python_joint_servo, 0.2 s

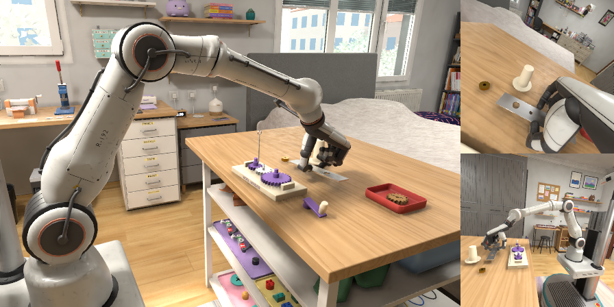R joints -1 25 86 2 39 -14, 774 69 27, -1 16 -99, 100 -1 -1, 19, tips 24 38 155, 25 93 157, 9 64 90, -14 60 81, -31 59 73. Torso joints 290. Base. Camera 89 -616 393, 46 83 -32, 88 -48 0
arm.servo_j([-0.013, 0.429, 1.498, 0.043, 0.672, -0.238])
arm.gripper.move(0.019)
arm.move_thumb(0.024, 0.038, 0.155)
arm.move_index(0.025, 0.093, 0.157)
arm.move_middle(0.009, 0.064, 0.090)
arm.move_ring(-0.014, 0.060, 0.081)
arm.move_little(-0.031, 0.059, 0.073)
torso.move(0.290)
base.move(0.000, 0.000, 0.000)

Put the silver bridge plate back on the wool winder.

arm.servo_j([-0.013, 0.428, 1.500, 0.043, 0.671, -0.238])
arm.gripper.move(0.003)
arm.move_thumb(0.025, 0.052, 0.150)
arm.move_index(0.027, 0.080, 0.151)
arm.move_ring(-0.015, 0.061, 0.081)
arm.move_little(-0.030, 0.059, 0.073)
